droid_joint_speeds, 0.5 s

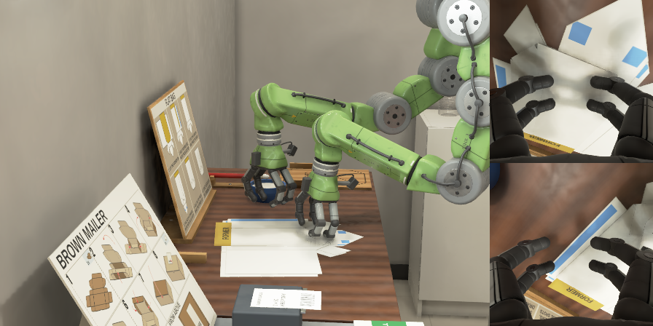R joints -18 -2 47 59 48 -131 -73, 503 -56 42, 0 1 -100, -75 66 0, 52, tips 18 -35 138, 18 32 134, -18 33 134, -18 -32 134. L joints -24 -14 13 111 137 125 95, 389 58 9, 15 -9 -98, -42 90 -15, 45, tips 18 31 131, 18 -30 130, -18 -30 131, -18 30 130. Torso joints 730. Base. Camera 359 1881 617, 10 -97 -24, -99 -10 0

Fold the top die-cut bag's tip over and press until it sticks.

[-0.02, -0.12, 0.08, 0.04, 0.01, 0.01, 0.72, 0.58, 0.000, 0.002, -0.006, 0.000, 0.006, 0.002, 0.000, 0.005, 0.001, 0.000, -0.006, 0.002, -0.02, 0.04, 0.04, -0.10, -0.05, 0.18, -0.65, 0.63, 0.002, -0.002, -0.001, 0.000, 0.000, 0.000, 0.000, 0.000, 0.000, 0.000, 0.000, 0.000, 0.004, 0.000, 0.000, 0.000]
